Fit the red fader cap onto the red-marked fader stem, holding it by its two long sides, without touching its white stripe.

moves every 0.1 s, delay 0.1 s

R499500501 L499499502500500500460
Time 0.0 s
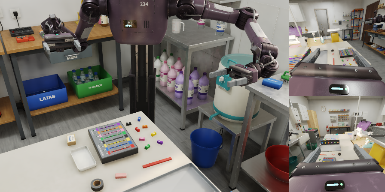C530 R422598508546507412412493453110e403633631 L569616480406507466467516593110e622587585

L495501502500501499460
R499499502 L489504502501503498460
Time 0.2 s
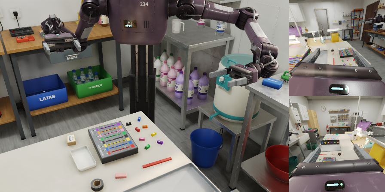C530 R422598508546507412412493453110e403633631 L569617480406507466467516593110e622587585

L486505502502504497500
L486505503502505496460
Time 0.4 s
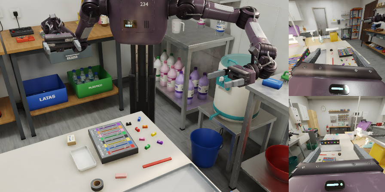C530 R422598508546507412412493453110e403633631 L566618480405509469470515594100e622586584

L486505504501505496460
L485506503501504496460
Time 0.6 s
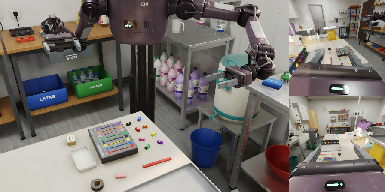C530 R422598508546507412412493453110e403633631 L563619480405512473474515596072e622583581

L484508504502505496460
L483508504502506495466
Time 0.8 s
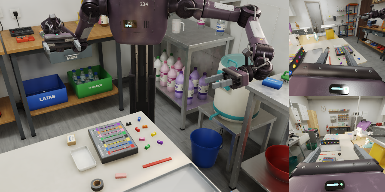C530 R422598508546507412412493453110e403633631 L560621480404515476478514596047e622583579

L482508504501506495500
R499500501 L482508504501505495500
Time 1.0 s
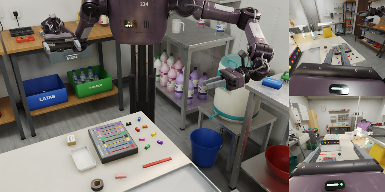C530 R422598508546507412412493453110e403633631 L556623481404519481483514598020e621585576

L476511504502507494500
L467516505503511491500
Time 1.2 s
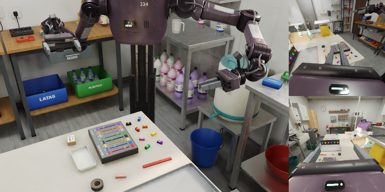C530 R422598508546507412412493453110e403633631 L552625481404523485488513598020e620587573

L460520506502514488500
L458523506501514488500
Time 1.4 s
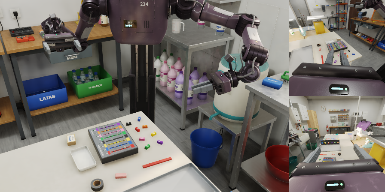C530 R422598508546507411412493454110e403633631 L544630482405530495498511599020e618590566

L459524506501514488500
L460524507501514487500e475499460
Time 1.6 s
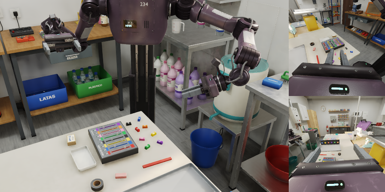C530 R422598507546507412412493454110e403633631 L535636483408539505510510599020e613592557

L461525508500514487500e474492461
L462527508499514488500e471490462
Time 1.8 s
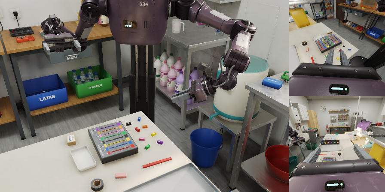C530 R422598507546507412412493454110e403633631 L526641484413547516522508597020e608592548

L463529508498514488500e468489464
L465530507497514488500e464489466
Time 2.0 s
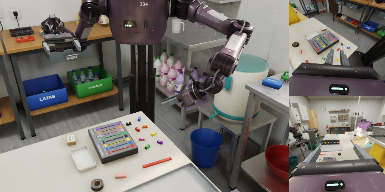C530 R422598508546507412412493454110e404633631 L518648486420555525533506594020e602590540

L467531508497513488500e461492468
L468534509496513488500e458492470
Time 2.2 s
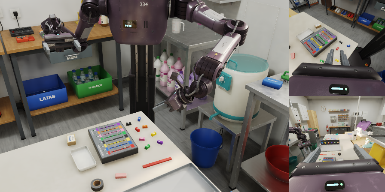C530 R422598508546507412412493454110e403633631 L510655487429563532544504590020e594588532

L472535510496513489500e457490475
L478533510495512490500e460490478
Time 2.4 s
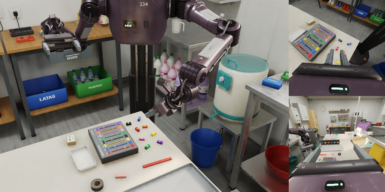C530 R422598508546507412412493454110e404633631 L503663489438569537553502585020e585586526

L484529509495511492500e465492486
L489525508496509494500e470495490
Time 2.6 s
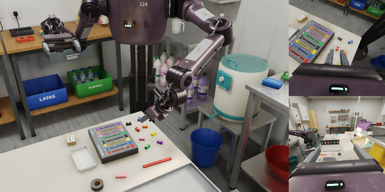C530 R421598508546507412412493454110e404633631 L498670491447575540561501579020e577584521

L494517505497505496500e480496494
L499507502498502498500e490499496
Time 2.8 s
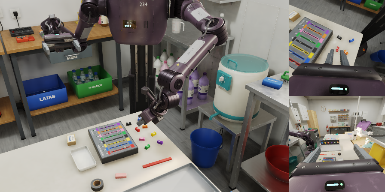C530 R421598508546507412412493453110e404633631 L496675492453578541566500575020e570582519

hold
hold
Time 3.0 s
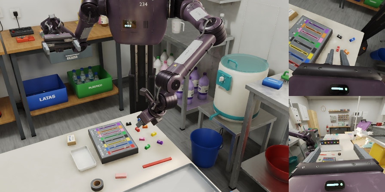C530 R421598508546507412412493453110e404633631 L496676492454579541567500574020e568582518

hold
hold
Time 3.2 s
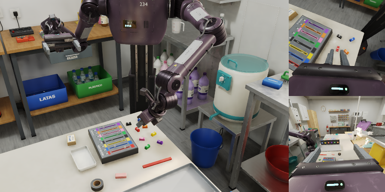C530 R421598508546507412412493453110e404633631 L496676492454579541567500575020e568582518

hold
L501499503
hold
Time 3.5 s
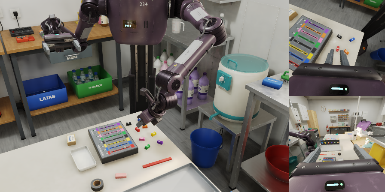C530 R421598508546507412412493453110e404633631 L496676492454579541567500575020e568582518

hold
hold
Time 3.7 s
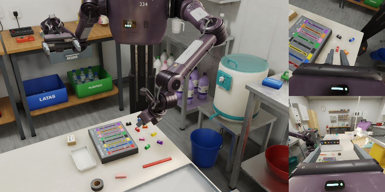C530 R421598508546507412412493453110e404633631 L496676492454579541567500575020e569582518

hold
L497506504500508500500e479497495
L494513507500515500500e462494491
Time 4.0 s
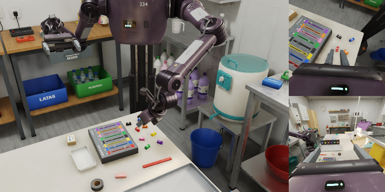C530 R421598508546507412412493453110e404633631 L496676492454579541567500575020e569582518

L493515508500516500500e461497494
L494515509500513500500e468503497
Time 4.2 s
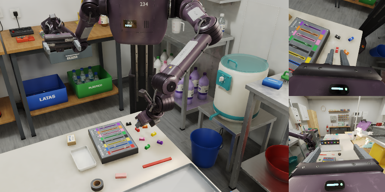C530 R422598508546507412412493453110e404633631 L495679494459579546575500566020e561581516

L495513510500507500500
L497510509
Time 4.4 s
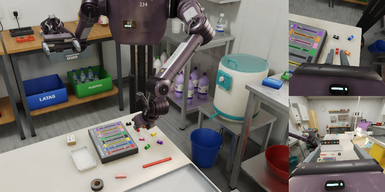C530 R421599508546507412412493454110e403633631 L493683495464579550581500558020e554581516

L500505505
L501501503
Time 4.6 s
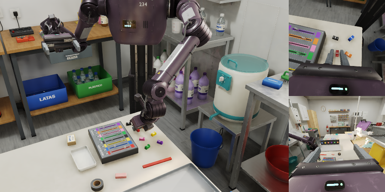C530 R421598508546507412412493453110e404633631 L492685497465579551582500557020e552582516

hold
L500500501500500500480
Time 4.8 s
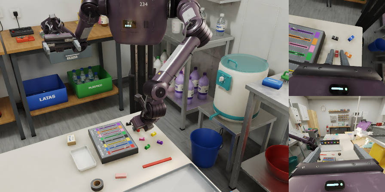C530 R422598508546507412412493453110e404633631 L492686497465579551582500557020e553583516

hold
L501499501
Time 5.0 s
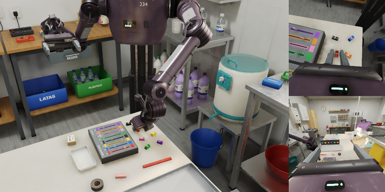C530 R421598508546507412412493453110e404633631 L492686497465579551582500557020e552583516

hold
hold
hold
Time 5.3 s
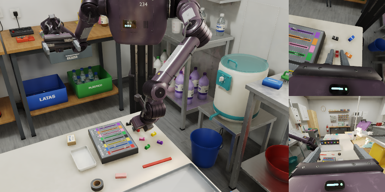C530 R421598508546507412412493453110e404633631 L492686497465579551582500557020e552583516

hold
hold
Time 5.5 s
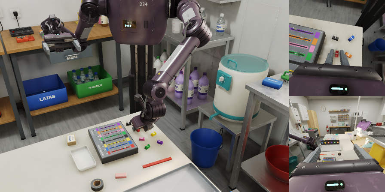C530 R421598508546507412412493453110e404633631 L492686497465579551582500557018e552583516

hold
hold
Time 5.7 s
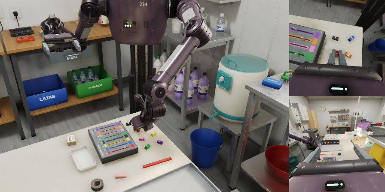C530 R421598508546507412412493453110e404633631 L492686497465579551582500557010e552583516

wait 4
L502499501
hold
hold
hold
L501490500500495500500
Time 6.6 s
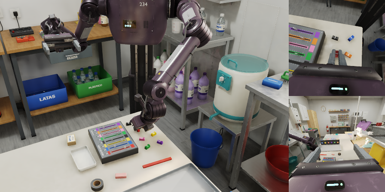C530 R421598508546507412412493453110e404633631 L492686497465579551582500557010e553583516

L500480498500489500500
L500477494500485500500
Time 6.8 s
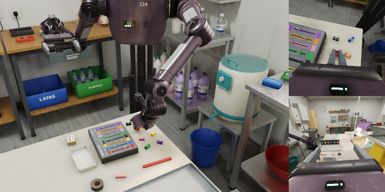C530 R421599508546507412412493453110e404633631 L492683497462579549579500561010e555582516

L498478492500483501500
L497481490500482501500
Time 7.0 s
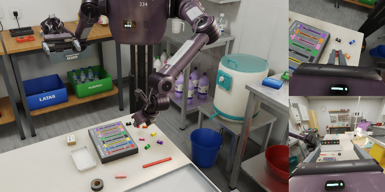C530 R421598508546507412412493453110e404633631 L491678495457579544571500571010e561580516

L496483487500482500500
L495485484500482500500
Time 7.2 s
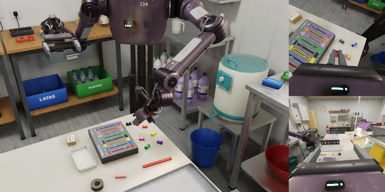C530 R422598508546507412412493453110e404633631 L490674492451579537560500580010e568580518

L495487483500481500500
L495489482500481501500
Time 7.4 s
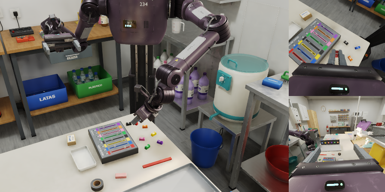C530 R421598508546507412412493453110e404633631 L489671488446579530548500588010e572580519

L495490481500482501500
L495492480500482500500
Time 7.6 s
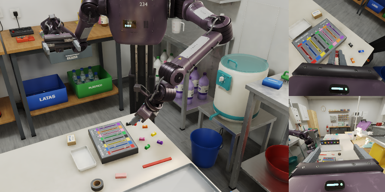C530 R421598508546507412412493453110e404633631 L488669484442579522535500594010e575581520

L494494480500481500500
L494496480500481500500
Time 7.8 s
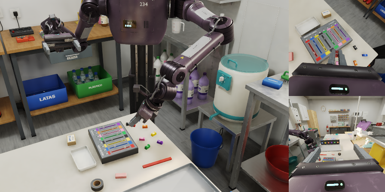C530 R421598508546507412412493453110e404633631 L486667479440579513521500598010e577582521

L494497479499482500500
L494498478499482500500
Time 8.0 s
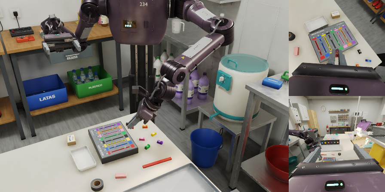C530 R421598508546507412412493453110e404633631 L485667474439579505507499600010e578584522

L495500479500481500500
L495501479500481501500
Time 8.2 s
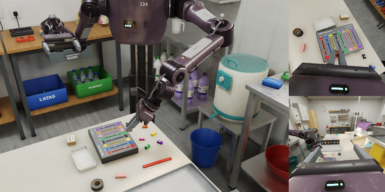C530 R421598508546507412412493453110e404633631 L484667469439579496493499600010e578585522

L495504480499481500500
L495507481499482500500
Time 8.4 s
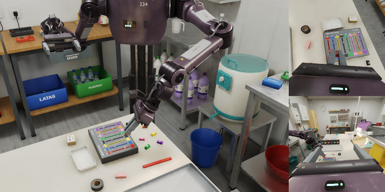C530 R421598508546507412412493453110e404633631 L482667464440579487478499598010e577587522

L495509483500483500500
L497511488500488500500
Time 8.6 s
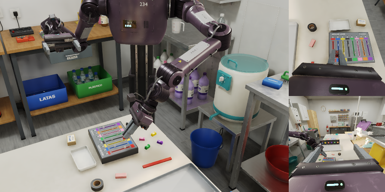C530 R421598508546507412412493453110e404633631 L481669460442579479465499594010e576589522

L499511495
L501507499499499500500
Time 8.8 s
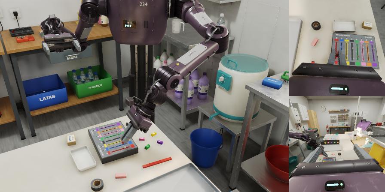C530 R421598508546507412412493453110e404633631 L480672457444579475458499591010e574591522

hold
hold
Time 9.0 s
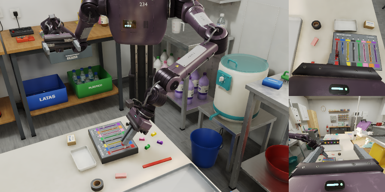C530 R421598508546507412412493453110e404633631 L480673457444579474458500591010e573592522

hold
L501501500
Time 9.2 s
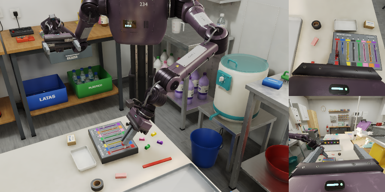C530 R421598508546507412412493453110e404633631 L480673457444579474458500591010e573592522

L500502500501500500500
L500503501
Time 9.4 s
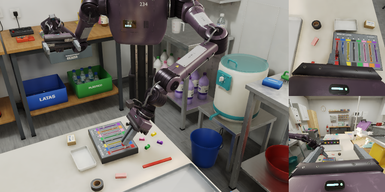C530 R421598508546507412412493453110e404633631 L480674457444579474458500591010e573592522

L501503501
L501502501
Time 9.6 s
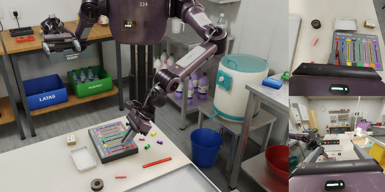C530 R421598508546507412412493453110e404633631 L480674457444579475458499591010e572593522

L501502501
L501503501
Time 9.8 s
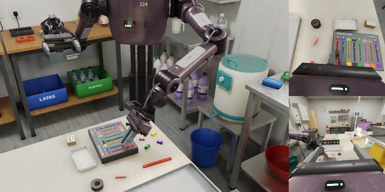C530 R421598508546507412412493453110e404633631 L480675457444579475458499591010e572593522

L501503501
hold
